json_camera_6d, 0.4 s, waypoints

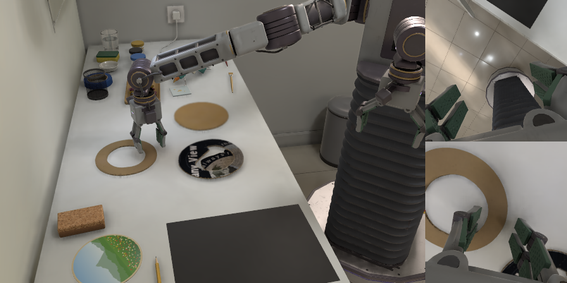R -197 3 1297, 1 84 55, 89 -26 37, 62. L 408 -16 964, 1 83 56, -84 -30 45, 112. Camera 1505, -1 -83 -56
{"right": {"position": [-0.197, 0.003, 1.297], "rotation": [-0.452, -0.485, 0.748, 0.892, -0.256, 0.373], "gripper": 0.062}, "left": {"position": [0.408, -0.016, 0.964], "rotation": [-0.541, 0.471, -0.696, -0.841, -0.296, 0.454], "gripper": 0.112}}

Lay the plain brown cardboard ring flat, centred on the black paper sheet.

{"right": {"position": [-0.201, 0.020, 1.307], "rotation": [-0.452, -0.485, 0.748, 0.892, -0.257, 0.372], "gripper": 0.062}, "left": {"position": [0.408, -0.016, 0.964], "rotation": [-0.541, 0.471, -0.697, -0.841, -0.296, 0.453], "gripper": 0.112}}
